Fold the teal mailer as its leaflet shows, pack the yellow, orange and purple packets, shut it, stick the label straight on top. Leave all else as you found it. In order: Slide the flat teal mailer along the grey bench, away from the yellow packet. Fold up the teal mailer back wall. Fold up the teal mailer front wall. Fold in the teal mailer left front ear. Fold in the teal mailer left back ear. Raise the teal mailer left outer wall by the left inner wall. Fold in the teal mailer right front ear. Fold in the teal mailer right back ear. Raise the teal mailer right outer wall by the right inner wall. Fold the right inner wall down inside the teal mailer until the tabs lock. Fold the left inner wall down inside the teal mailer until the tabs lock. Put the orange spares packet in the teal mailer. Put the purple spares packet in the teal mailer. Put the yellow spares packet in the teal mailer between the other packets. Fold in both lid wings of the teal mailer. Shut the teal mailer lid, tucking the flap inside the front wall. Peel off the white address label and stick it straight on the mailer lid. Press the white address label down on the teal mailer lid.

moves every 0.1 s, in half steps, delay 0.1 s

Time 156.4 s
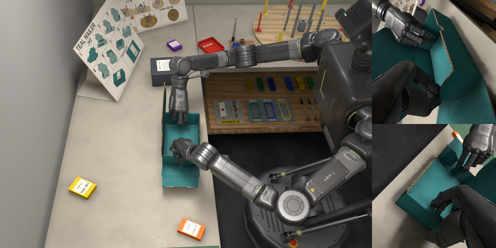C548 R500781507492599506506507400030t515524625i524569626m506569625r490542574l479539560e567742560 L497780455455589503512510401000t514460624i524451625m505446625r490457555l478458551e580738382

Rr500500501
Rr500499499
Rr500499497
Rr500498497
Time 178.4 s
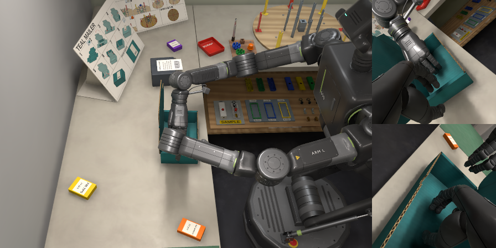C548 R500786490494600499500499400040t515520624i523574625m506576626r490540565l479539558e566746550 L498766452500600500492500400030t515476625i523430625m506431625r490460566l479461560e565720405

R506494506 L507500467500494500500t500506500i500494500m500494500
R506462506 L512502437500486500500t500511500i500489500m500489500
R505420503t500493501i500506500m500505500l500500501 L515502424500474500500t500516500i500484500m500484500
R506392502t500484501i500515500m500515500r500500501 L517498437500466500500t500518500i500483500m500483500
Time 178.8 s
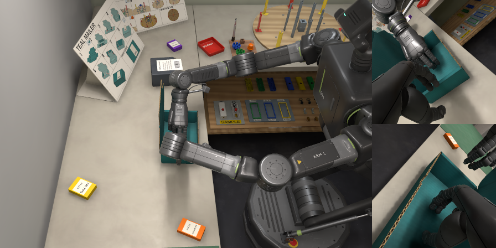C548 R500782491495600500500500400042t515519624i524576626m506576626r490540565l479539558e565744552 L498767444500600500498500400045t515483625i523423625m506423625r490460566l479461560e569723394

R515396514500508500500t500479500i500520500m500520500l500500501e492462528 L515500443500462500500t500518500i500482500m500482500
R522416528500518500500t500483499i500516499m500516499 L513502447500462500500t500518499i500486501m500482500
R525448549498528499500t500491499i500508499 L514502449500462500500t500515498i500486499m500485500
R525472561498536499500m500503500 L514502449500460500500e541498440
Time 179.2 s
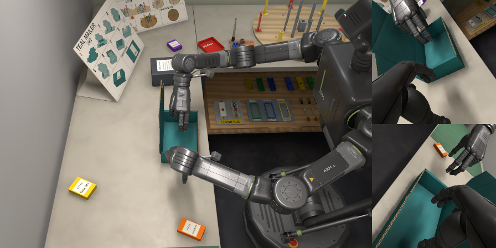C548 R503763494494600501492500400083t515498625i524596625m506596625r490540566l479539559e566739561 L501767432500600500524500403091t515506624i524400626m506400626r490460566l479461560e577725380

R518492568498540499500 L512500448500462500500
R511496571498540499500 L511500445500462500500
R506498573498538499500 L513502447500462500500
R504498571498538499500 L513502447500462500500
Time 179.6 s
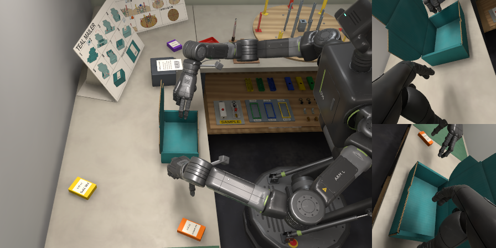C548 R506761508495600501465499406087t515496624i524597625m506598626r490540566l479539559e573742574 L503768421500600500550500413096t515512623i524395624m506394625r490460566l479461560e586724369

R504500571500540500500 L513502447500462500500
R503500573500540500500 L511502445500462500500
R500500574498540499500 L511502445500462500500
R501500572498538499500 L512500448500462500500
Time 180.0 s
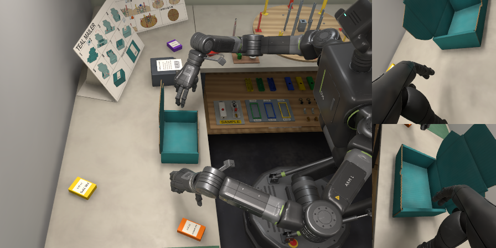C548 R506761523495600501441498419087t515496624i524597625m506598626r490540566l479539559e580743584 L505768410500600500571500430096t515512623i524394624m506394625r490460566l479461560e594723361

R500500574500540500500 L513500447500460500500
R498500573500540500500 L511500445500462500500e532490476
R496502573498540499500 L514502433500470500500e535488475
R494502572498538499500 L515502429500480500500e534490477
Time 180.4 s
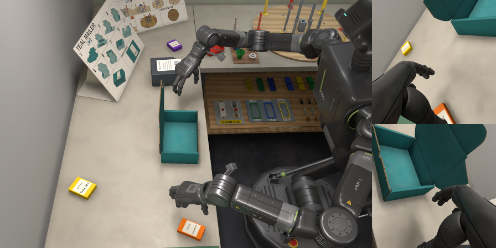C548 R505762537496600502421498439087t515496624i524597625m506598626r490540566l479539559e587743591 L508769399500600500587500451096t515512623i524394624m506394625r490460566l479461560e601721356

R492504571500538500500 L512502448500488500500
R491504570500540500500
R491502570500540500500
R490504572500540500500
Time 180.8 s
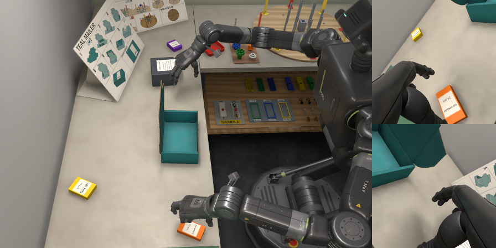C548 R503762552497600502407498463087t515496624i524597625m506598626r490540566l479539559e592742596 L509769391500600500591500458096t515512623i523394624m506394625r490460566l479461560e604720354

R490504572500538500500e514488516
R490504572500540500500
R490504572500540500500
R491506570498540499500
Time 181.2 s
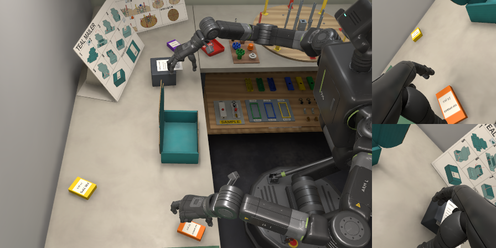C548 R501764566498600502401498490087t515496624i524597625m506598626r490540566l479539559e595740599 L509769391500600500590500457096t515512623i523394624m506394625r490460566l479461560e604720354

R490504572498540499500
R490504572500540500500
R491502570500538500500
R491504570500538500500
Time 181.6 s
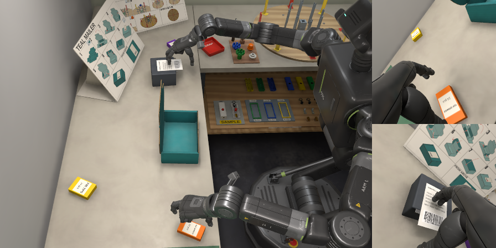C548 R498765581499600501402499518087t515496624i524597625m506598626r490540566l479539559e595740599 L509769391500600500590500457096t515512623i523394624m506394625r490460566l479461560e604720354

R491504570500540500500
R489504569500540500500
R489502569500540500500
R491502570500540500500
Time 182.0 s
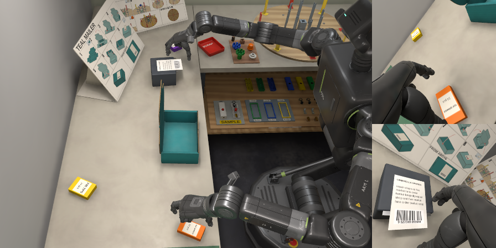C548 R496766595499600501410499544087t515496624i524597625m506598626r490540566l479539559e593739598 L509769391500600500590500457096t515512623i523394624m506394625r490460566l479461560e604720354

R491502570500538500500
R491502570500538500500
R491504570500540500500
R490504572500540500500
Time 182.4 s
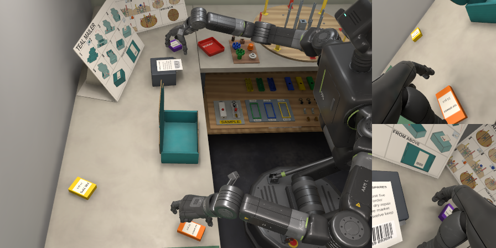C548 R494767609500600500425500567087t515496624i524597625m506598626r490540566l479539559e589737596 L509769391500600500590500457096t515512623i523394624m506394625r490460566l479461560e604720354

R488504578500532500500
R486504584500524500500
R487504591500514500500
R486504593502506501500
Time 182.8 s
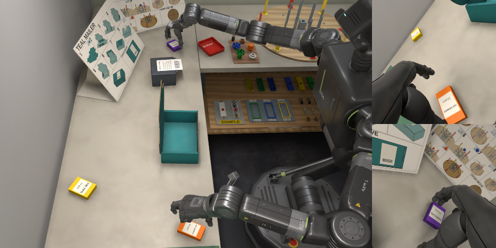C548 R491768625501600499441501581087t515496624i524597625m506598626r490540566l479539559e581732591 L509769391500600500590500457096t515512623i523394624m506394625r490460566l479461560e604720354

R492502568
R497498534
R500496507
hold
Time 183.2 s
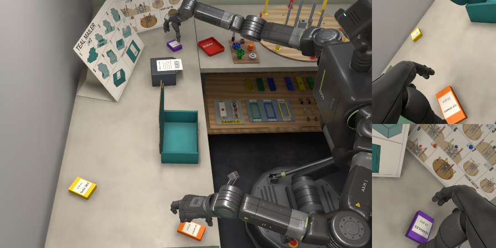C548 R489769637500600499442501582087t515496624i524597625m506598626r490540566l479539559e577727589 L509769391500600500590500457096t515512623i523394624m506394625r490460566l479461560e604720354

hold
hold
hold
R503506499e495510497 L500506500e497530505
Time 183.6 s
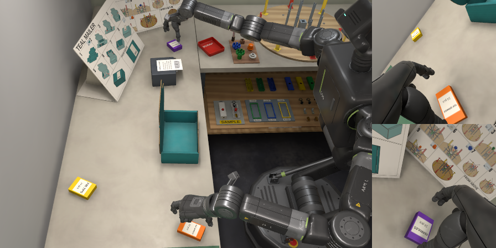C548 R489769637500600500442500582087t515496624i524597625m506598626r490540566l479539559e577727589 L509769391500600500590500457096t515512623i523394624m506394625r490460566l479461560e604720354

R501522498e493536493 L500522500e496574509
R501536498501500498500e489560491 L501538498501500498500e494602513
R501532498e490566494 L501534498e494600513
R503512499500500500500e493548493 Le496578514
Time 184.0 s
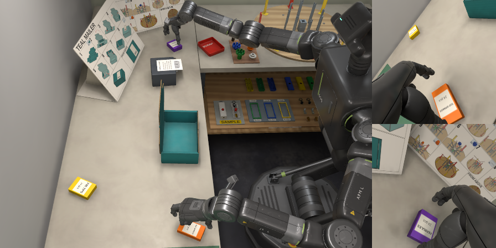C548 R489776637501600500442500582087t515496624i524597625m506598626r490540566l479539559e576737587 L509776391501600500590499457096t515512623i523394624m506394625r490460566l479461560e604737356

R504496500e495522492 L503496499499500502500e497546512
Le499518509
hold
R501498498
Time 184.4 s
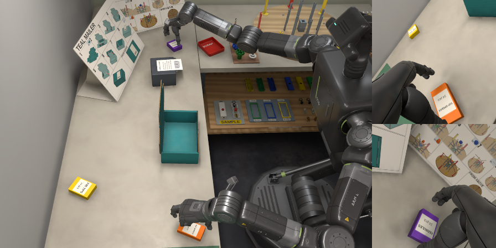C548 R489775637500600500442500582087t515496624i524597625m506598626r490540566l479539559e575739587 L509775391500600500590500457096t515512623i523394624m506394625r490460566l479461560e603743357

L500500500
L501504498
R503498499 L503522499500498500500
L504542498500496500500
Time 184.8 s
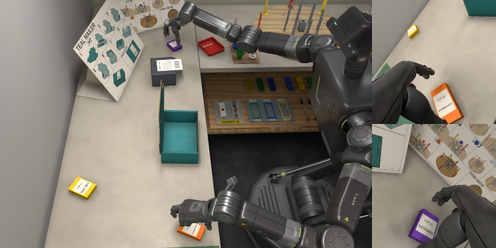C548 R489775637501600500442500582087t515496624i524597625m506598626r490540566l479539559e575739586 L509777391500600500591500458096t515512623i523394624m506394625r490460566l479461560e604743358

L503554499
L501550498
L503532499
L503510499
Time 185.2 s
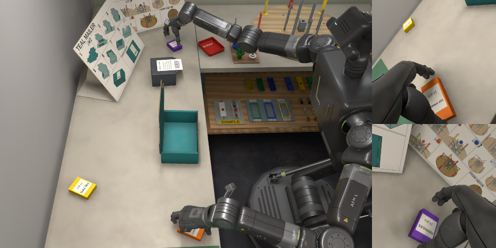C548 R489775637501600500442500582087t515496624i524597625m506598626r490540566l479539559e575739586 L509787391500600500591500459096t515512623i523394624m506394625r490460566l479461560e605747358

hold
Lt500493501i500503501m500503500
Lt500491501i500505501m500505500
Lt500492501
Lt500494500i500505500m500505500
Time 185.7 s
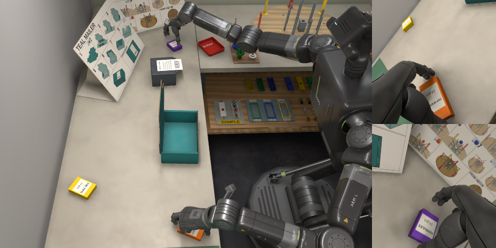C548 R489775637501600500442500582087t515496624i524597625m506598626r490540566l479539559e575739586 L509787391500600500591500459092t515505624i523399626m506398625r490460566l479461560e605747358

Lt500494500i500505500m500505500
Lt500495500m500505500
Lt500501500i500504500m500505500
Lt500501500i500499500m500505500
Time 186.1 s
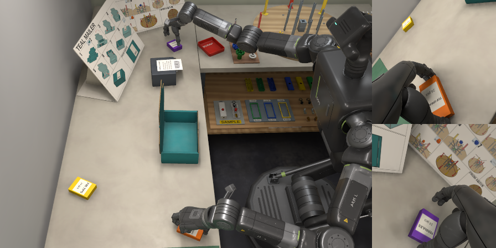C548 R489775637501600500442500582087t515496624i524597625m506598626r490540566l479539559e575739586 L509787391500600500591500459081t515500624i523403625m506403625r490460566l479461560e605747358

Li500499500m500505500
Lt500496501i500501500m501500500
Lt500491501i500504500m500501500r500500499l500500499
Lt500487501i500506501m500504500r500500497l500500497
Lt500487501i500506501m500506500l501500497
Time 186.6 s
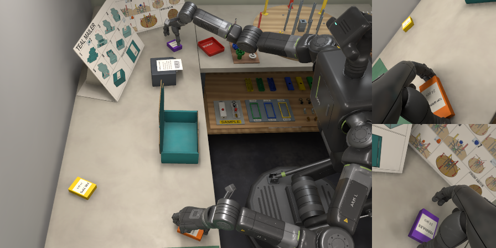C548 R489775637501600500442500582087t515496624i524597625m506598626r490540566l479539559e575739586 L509787391500600500591500459080t515500625i523405625m506405625r490460566l479461559e605747358

Lm500507500r500500497
Lr500500497l501499498
Li500506501l501500498
Lr500500497l500500498
Lr500500497l500500498
